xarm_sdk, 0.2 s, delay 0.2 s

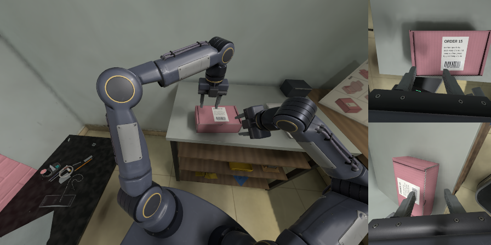R 454 -34 108, 43 37 -82, -65 -51 -57, 60. L 480 119 146, 3 0 -100, 35 -94 1, 55. Base. Camera 44 34 508, 60 29 -75, 43 -90 0
right.set_servo_cartesian([454.3, -34.4, 108.2, -145.4, 1.3, -50.8])
right.set_gripper_position(467)
left.set_servo_cartesian([480.3, 118.6, 146.3, 179.6, -1.5, 20.5])
left.set_gripper_position(426)
base.move(0.0, 0.0, 0.0)

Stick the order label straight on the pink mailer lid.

right.set_servo_cartesian([466.7, -71.0, 140.2, -154.1, 0.1, -57.4])
left.set_servo_cartesian([471.0, 175.6, 164.5, 179.9, -1.3, 20.5])
left.set_gripper_position(468)
base.move(0.1, -0.1, 0.0)
